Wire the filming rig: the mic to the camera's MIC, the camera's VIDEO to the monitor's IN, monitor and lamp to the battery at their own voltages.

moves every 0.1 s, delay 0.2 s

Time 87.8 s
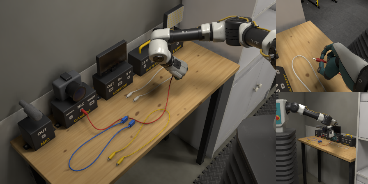C544 R539733524488586551597521486001t517534606i522555608m507545563r490543556l478542550e592665502

R494494492500497502500
hold
hold
hold
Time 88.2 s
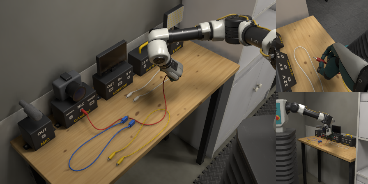C544 R532729517477584550596529495002t518533606i519555608m507545563r490543556l478542550e591664502

B500500502
B501498510
B501496521
B502494531
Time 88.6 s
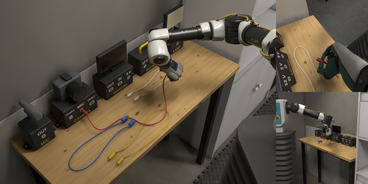C544 R532729517477584550596529496002t518533606i519555608m507545563r490543556l478542550e591664502

B503493541
B503491550
B504490558
B504488565
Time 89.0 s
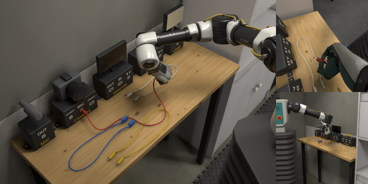C544 R516729510472584547596529506002t518533606i519555608m507545563r490543556l478542550e579663502

B505487570
B505487575
R499499499 B505487577
B505486579
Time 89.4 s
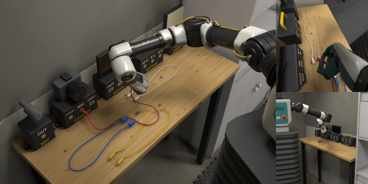C544 R490729493463584540592529525002t518533606i519555608m507545563r490543556l478542550e553664498

B506486578
B506487576
B505487573
B504488568
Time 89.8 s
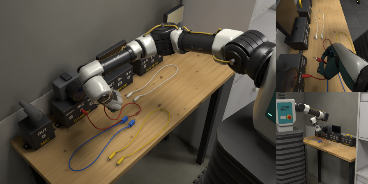C544 R463729466454584530584529546002t518533606i519555608m507545563r490543556l478542550e524664486

B504489561
B504491553
B503492544
B502494535
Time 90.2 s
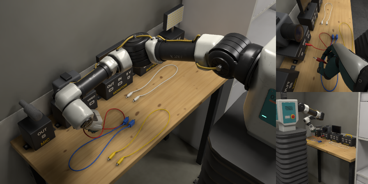C544 R446729439449584521573529562002t518533606i519555608m507545563r490543556l478542550e501664471

B501496525
Rt499501499 B501497514
hold
hold
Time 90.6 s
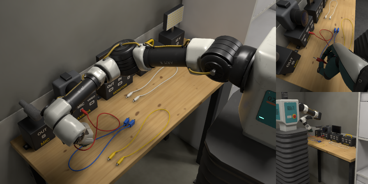C544 R440729425448584516566529569002t518533606i519555607m507545563r490543556l478542550e491664460

hold
hold
hold
R494504501498499500500
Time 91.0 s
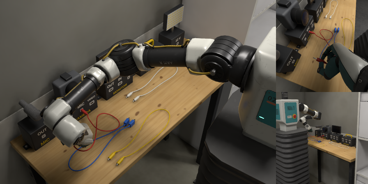C544 R440729425448584515566529569002t517533606i519555607m507545563r490543556l478542550e490664460

R488511503495498501500
R481518505492497501500
R476522507490497501500t499503498i502492496
R475523507489497502500t499504497i502491495
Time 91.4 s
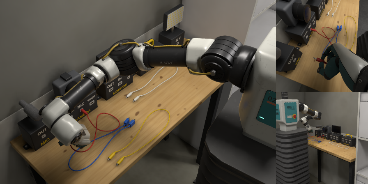C544 R436732425447584510565533569002t517533606i519555607m507545563r490543556l478542550e490664460

R477521506490496502500t499506496i502490493
R481517505492497502500t500507496i501488492
R487512503494498501500t500508495i501487491
R494505501t500510494i501485490
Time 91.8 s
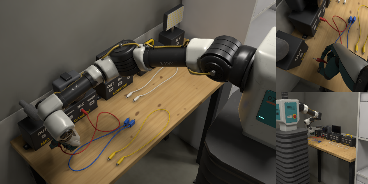C544 R426743428445583495561544566001t517534606i521555608m507545563r490543556l478542550e491665460

Rt500505496i501489493
Rt500501498i501493495
hold
hold
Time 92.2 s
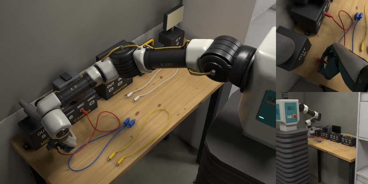C544 R423745429445583491560547565001t517534606i519555608m507545563r490543556l478542550e491666460

hold
R500498500
R496498504
R491497508500501500500
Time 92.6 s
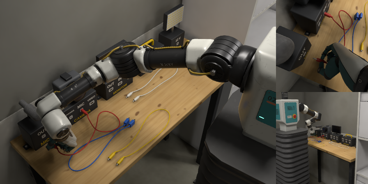C544 R423745429445583491560547565002t517533606i520555608m507545563r490543556l478542550e491666460

R489497510500502500500
R491497509500502500500
R494498507
R496498504
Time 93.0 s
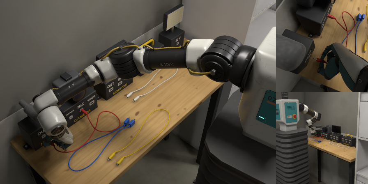C544 R419745432445583492561547564002t517533606i520555608m507545563r490543556l478542550e491666459

R497498503
R498498502
R498498502
R497498502t501503498i500492495
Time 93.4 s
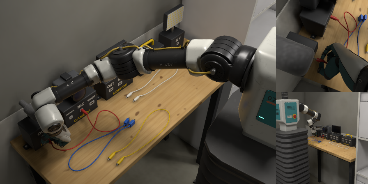C544 R417745434445583493561547564002t517533606i520555608m507545563r490543556l478542550e490666458

R498498502t501504497i500491494
Rt502506496i502490493
Rt502507496i503488492
Rt502508495i503486491
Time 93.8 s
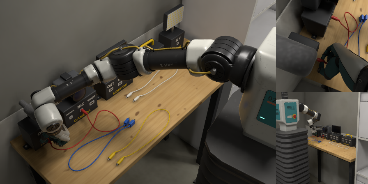C544 R416745435445583492561547564001t517534606i519555608m507545563r490543556l478542550e490667458

R500498502t502512493i504483488
R499498503t503517489i505479483
R498498504t503518488
R497498504t504521487i506475481
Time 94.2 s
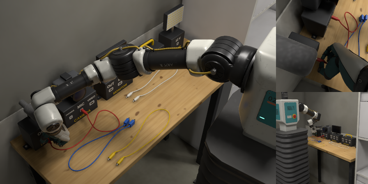C544 R416745435445583492561547564001t517534606i519555608m507545563r490543556l478542550e490667458

R496498505
R497498505
R496497506t504521486
R494497507
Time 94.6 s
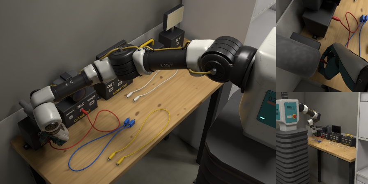C544 R415745435445583492561547564000t517534606i519555609m507545563r490543556l478542550e490667457

R494498507
hold
hold
R494498507t505522484i506475479
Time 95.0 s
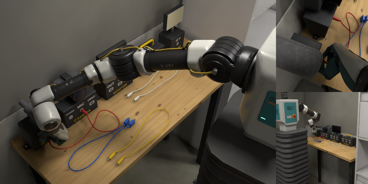C544 R414744436445583492561547563000t515535606i519555609m507545563r490543556l478542550e490667457

R493497507t505523483i506474478
R493497508i507474478
R494497506
R494497507t506523483
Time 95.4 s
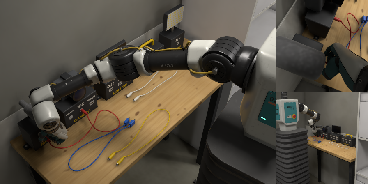C544 R414744437445583492562547563000t515535606i519555609m507545563r490543556l478542550e490667456

R493498507
R493498508
hold
R493498507501500501500
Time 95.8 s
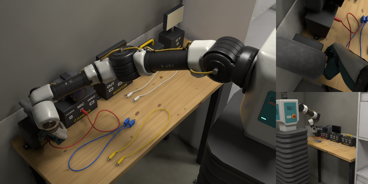C544 R413744437445583492562547563000t515536606i518556609m507545563r490543556l478542550e489667456

hold
R494498507t506521485i506474479
R497498505t506519487i506476482
R500498502t505517489i505478484
R502499500t505516490i505479485
R505499498t505515490i505480485
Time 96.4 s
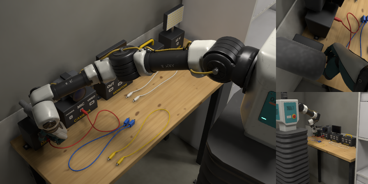C544 R413744437445583492562547563000t514536606i518555609m507545563r490543556l478542550e490667456

Rt504514490i504481486
Rt503514490i504482487
R503498499t503514491
Ri504483488
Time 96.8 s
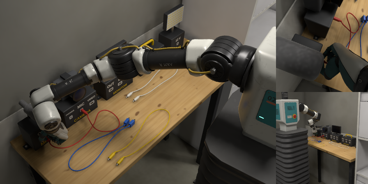C544 R414744437444583493561547564000t516535606i519555609m507545563r490543556l478542550e490666458

Rt502511493i503487491
Rt501504498i501495498
Rt500499500i500501500
Rt500497500i500503500
Rt500495501i500505500
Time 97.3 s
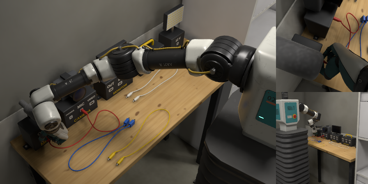C544 R414744437444583493561547564001t516534607i519555609m507545563r490543556l478542550e490666458

Rt500489499i499514498m500499505r500498504l501498504
Rt500490499i499511498m500499506r500499504l500499503
Rt501498499i499506499m500500506r500498507l501498505
Rm500500506r500500504l500499503
